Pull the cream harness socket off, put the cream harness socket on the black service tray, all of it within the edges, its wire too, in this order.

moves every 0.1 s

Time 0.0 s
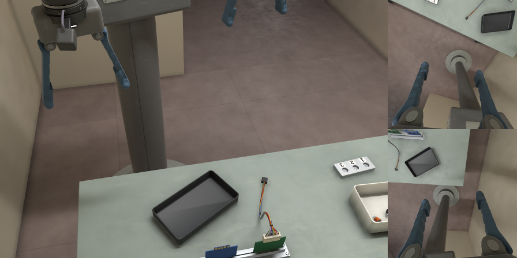C544 R449608384500600500409500459124e367553391 L533601443500600500409500459124e595558494

L500500500500500500460
L500503493500500500460
L500508483499500500460
L500516467498501499500
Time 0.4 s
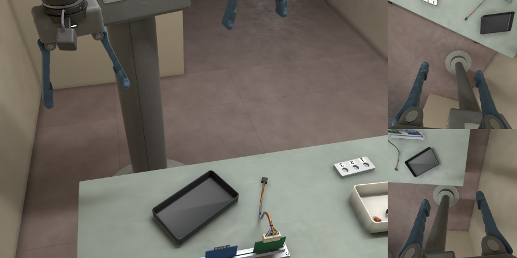C544 R449608384500600500409500459124e367553391 L533602440500600500409500459122e595559493

L500523452496502499500
L500528442493503498460
L501530435490503497474
L501531433488504496500
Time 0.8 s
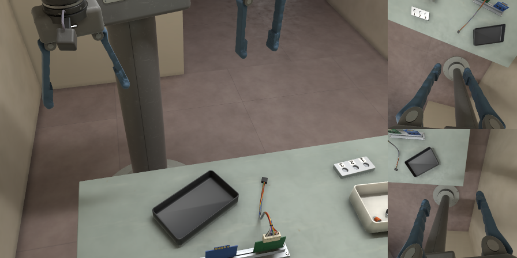C544 R449608384500600500409500459124e367553391 L533611421502600493408499462060e591562484

L501531432485505495500
L500531431484506495500e489523474
L500530431482506495500e489527477
L501530431482507495500e489528478
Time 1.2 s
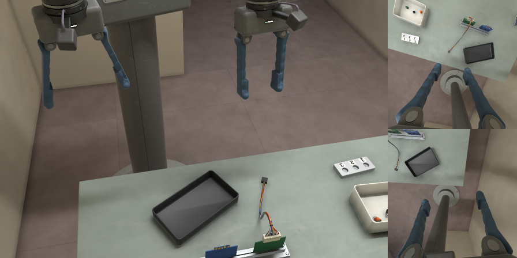C544 R449608384500600500409500459124e367553391 L533621399506597476405498468060e587568474

L501530431481507494500e489528480
L501531432481507494500e488527481
L501533433482506495500e487522481
L502536435484505495500e486523482
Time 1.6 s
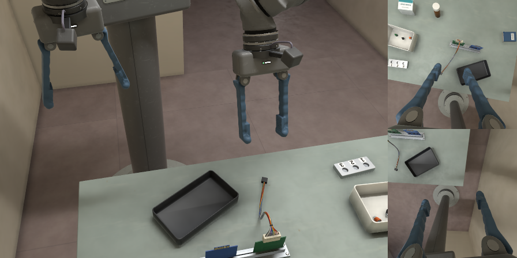C544 R449608384500600500409500459124e367553391 L533632376510590458403499475060e583577467

L502539437485505496500e484521481
L503543440487504496500e482523481
L504547444490504497500
L505548450493503498500
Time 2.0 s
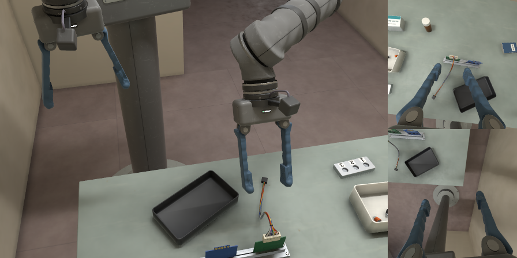C544 R449608384500600500409500459124e367553391 L534646356511584447402500480060e576584460

L506547457e478524482
L505541467e480517484
L504532476498500500500
L503522484
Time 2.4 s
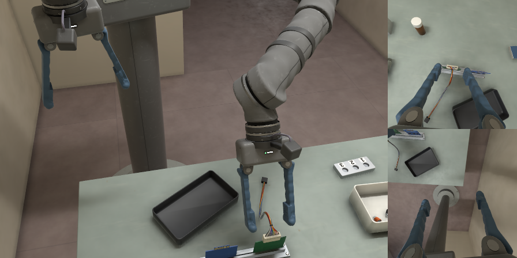C544 R449608384500600500409500459124e367553391 L536659346511582444402500481060e569590454

L502514489
L502509494
L501505496
L501503498
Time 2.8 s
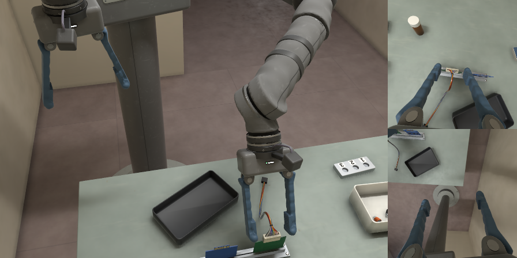C544 R449608384500600500409500459124e367553391 L536663343511582444402500481060e567593453

hold
L500501499
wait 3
L500501499500500500484
L500502498500500500460
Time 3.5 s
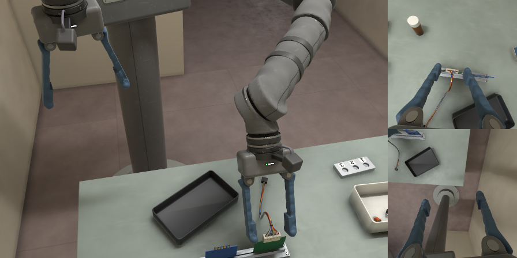C544 R449608384500600500409500459124e367553391 L536663343511582444402500481060e567593452

L500502498500500500460
L500501499500500500460
hold
L500500500500500500476
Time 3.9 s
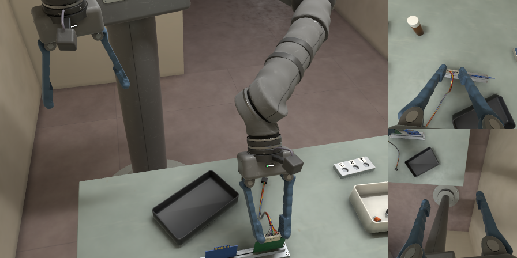C544 R449608384500600500409500459124e367553391 L537663342511582444402500481033e566594452

hold
L499499500
L499494500
L499487500
L499480500
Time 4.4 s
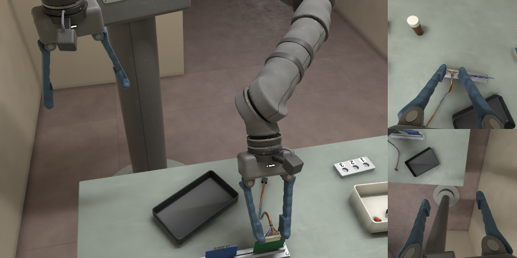C544 R449608384500600500409500459124e367553391 L537663343511582444402500481032e566593452

L499473500
L499472500
L500483501
L500491500
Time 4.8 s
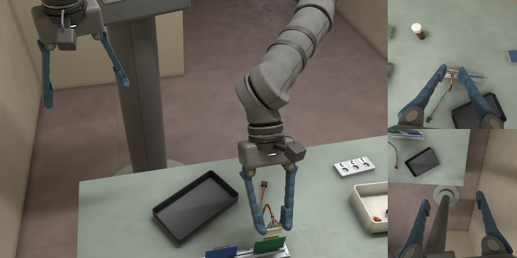C544 R449608384500600500409500459124e367553391 L536656343511582444402500481032e567589452

hold
hold
hold
hold
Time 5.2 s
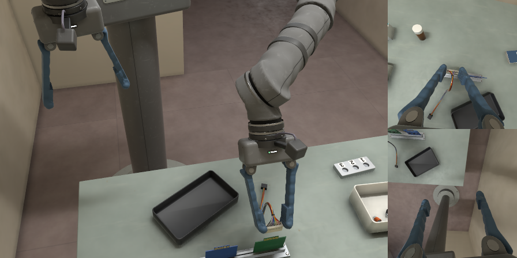C544 R449608384500600500409500459124e367553391 L536654343511582444402500481032e568588452

hold
hold
L501493504
L502484509
L504471517500501500500
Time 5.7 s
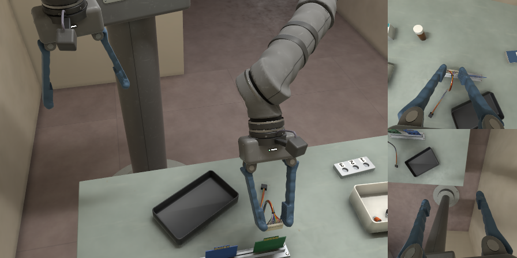C544 R449608384500600500409500459124e367553391 L536653344511582444402500481032e569587453

L504460523500503500500
L500451529501508500500
L495445532501514500500
L482446531501519501500
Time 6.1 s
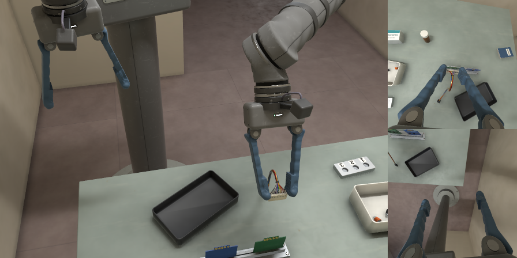C544 R449608384500600500409500459124e367553391 L537638352507582443401500488032e577578460

L469451526501522501500e514479517
L454464517500524501500
L446476508501524500500
L444488501500521500500
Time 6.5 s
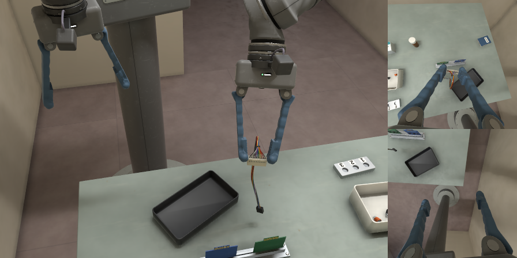C544 R449608384500600500409500459124e367553391 L524624359492582443401500514032e579572463

L447496496500518500500
L453501495500514501500
L460503495500510501500
L467503495500506500500
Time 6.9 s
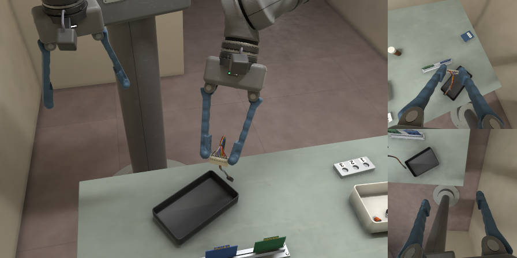C544 R449608384500600500409500459124e367553391 L508624358482582446405500531032e574572457

L473503496500504500500
L480502497
L486501498
hold
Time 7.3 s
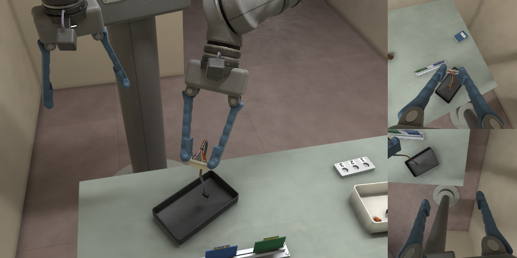C544 R449608384500600500409500459124e367553391 L500624357480582447406500534032e570572453

hold
hold
hold
L500500500
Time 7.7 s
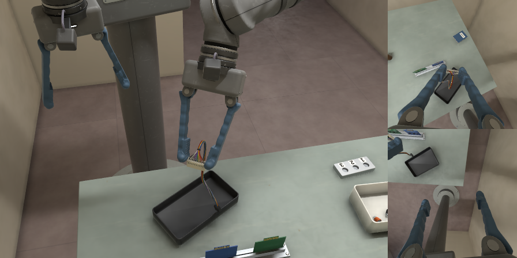C544 R449608384500600500409500459124e367553391 L500624357480582446406500534032e569572453

hold
hold
hold
hold
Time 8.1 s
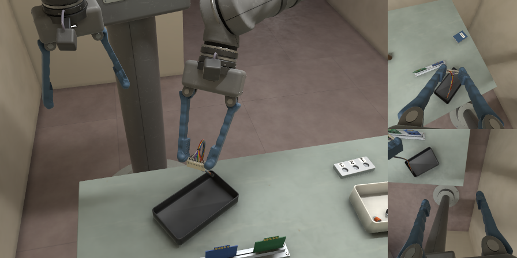C544 R449608384500600500409500459124e367553391 L500625357480582446406500534032e569572453

hold
hold
hold
hold
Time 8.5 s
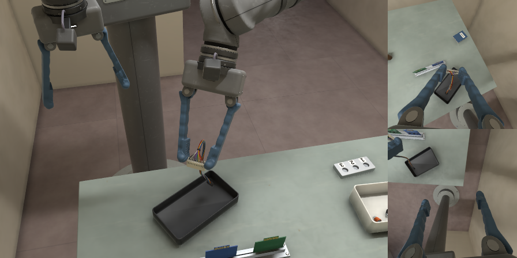C544 R449608384500600500409500459124e367553391 L500625357480582446406500534032e569572453

hold
hold
hold
hold
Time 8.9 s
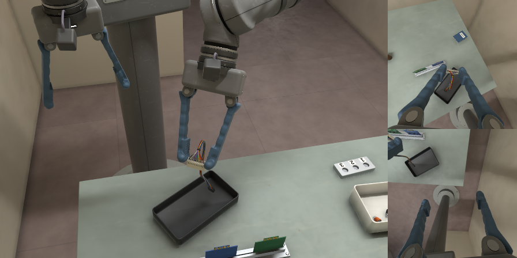C544 R449608384500600500409500459124e367553391 L500625357480582446406500534032e569572453

hold
hold
hold
hold
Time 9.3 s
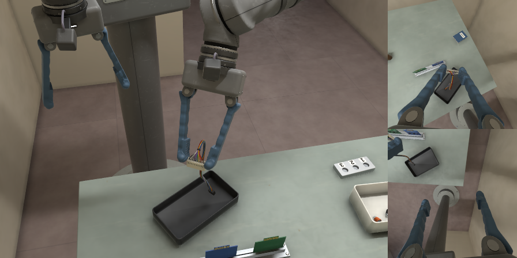C544 R449608384500600500409500459124e367553391 L500625357480582446406500534032e569572453

hold
hold
hold
hold
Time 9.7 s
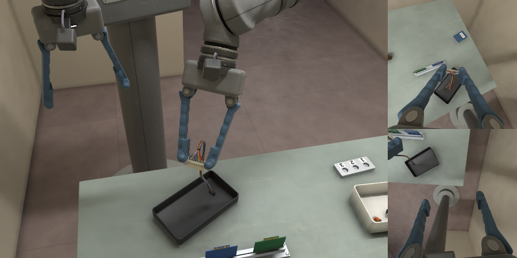C544 R449608384500600500409500459124e367553391 L500625357480582446406500534032e569572453

hold
L500510500
L499520500
L497535501
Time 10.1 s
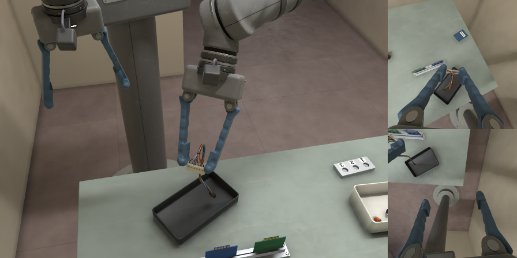C544 R449608384500600500409500459124e367553391 L499628357480582447406500534032e569573453

L494543502
L490550504
L487551505
L485551505e492521495
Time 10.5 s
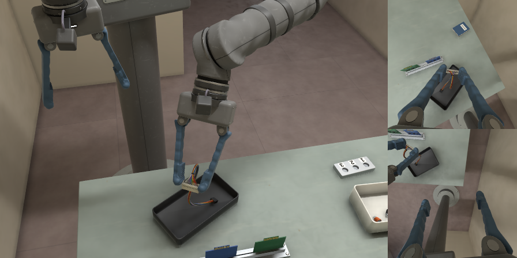C544 R449608384500600500409500459124e367553391 L496644358480582447406500534032e568581452

L485551505
L488551504
L492551503e491523497
L495549502499500500500e492519497
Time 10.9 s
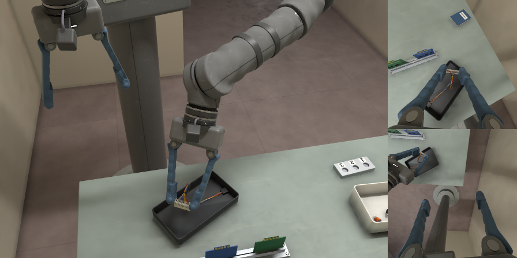C544 R449608384500600500409500459124e367553391 L492661359480582447406500534032e565589450

L497544502
L498536503
L498527503
L497519504
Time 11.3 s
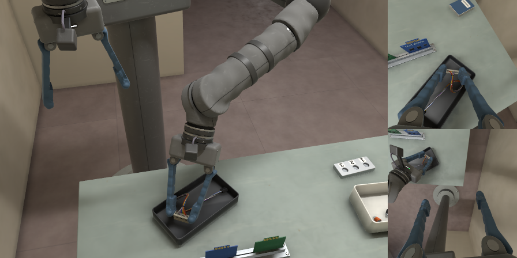C544 R449608384500600500409500459124e367553391 L492673360480582446406500534032e563595450

L497513503
L498509503
L499506502
hold
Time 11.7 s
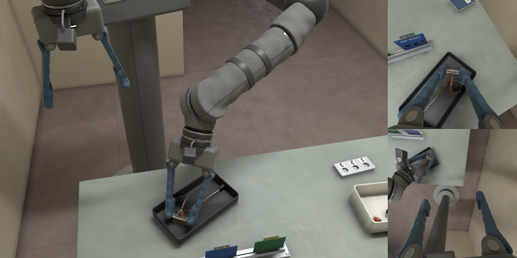C544 R449608384500600500409500459124e367553391 L491676361480582446406500534032e562597450

L500502500
L500501500
hold
hold
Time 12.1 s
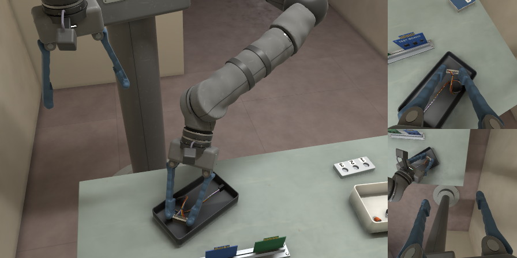C544 R449608384500600500409500459124e367553391 L491677361480582446406500534032e562597450

hold
L500500500500500500512
hold
hold
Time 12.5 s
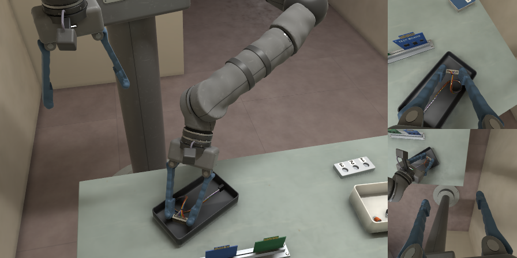C544 R449608384500600500409500459124e367553391 L491677361480582446406500534041e562597450

hold
L500498500
L500490500
L500479500
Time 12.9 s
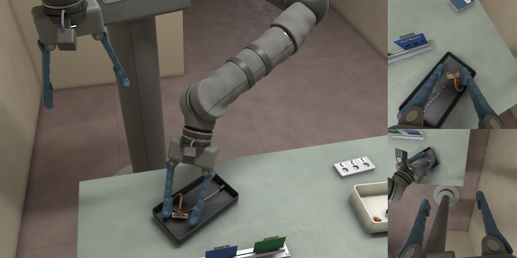C544 R449608384500600500409500459124e367553391 L491675361480582446406500534044e562597450

L501463501
L501450504
L504442510
L505442516
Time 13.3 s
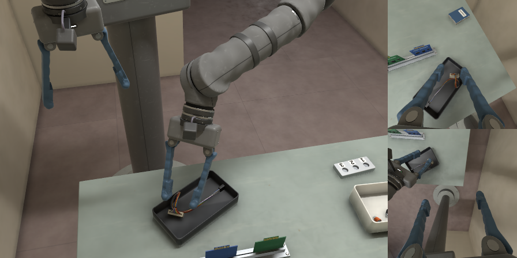C544 R449608384500600500409500459124e367553391 L492659362480581445406500534044e565587450

L506450517
L505462515
L503477510
L502489505
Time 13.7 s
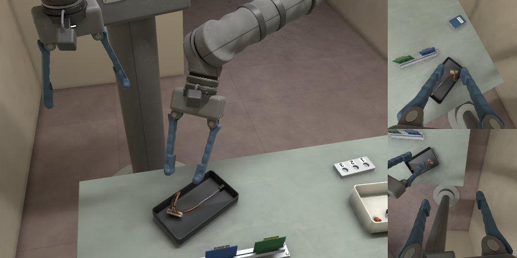C544 R449608384500600500409500459124e367553391 L493647367480582446406500534044e570578453

hold
hold
hold
hold
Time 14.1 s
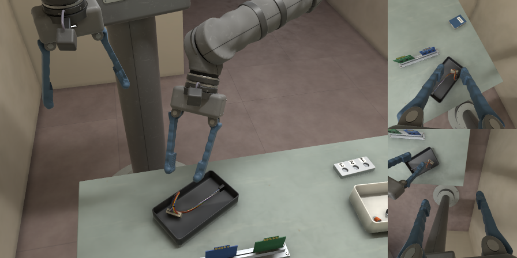C544 R449608384500600500409500459124e367553391 L493646367480582446406500534044e570577454

hold
hold
hold
hold
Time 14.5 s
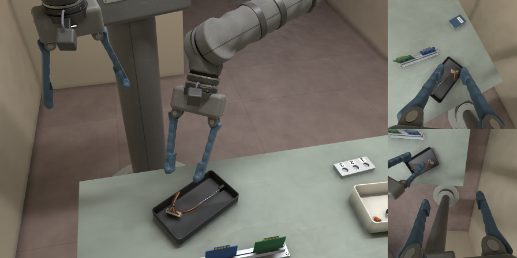C544 R449608384500600500409500459124e367553391 L493646367480582446406500534044e570577454

hold
hold
hold
hold
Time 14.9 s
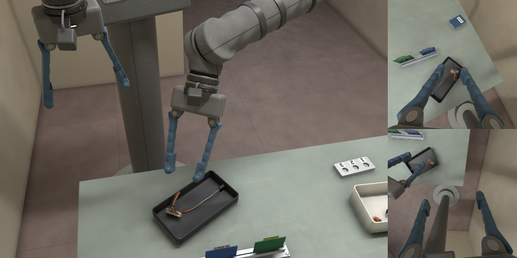C544 R449608384500600500409500459124e367553391 L493646367480582446406500534044e570577454

hold
hold
hold
hold
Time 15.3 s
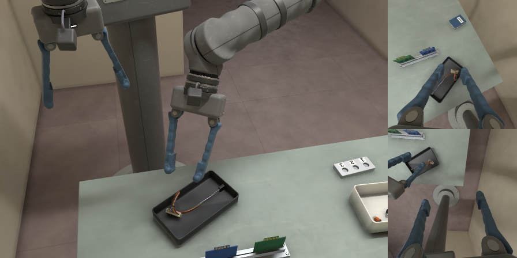C544 R449608384500600500409500459124e367553391 L493646367480582446406500534044e570577454

done
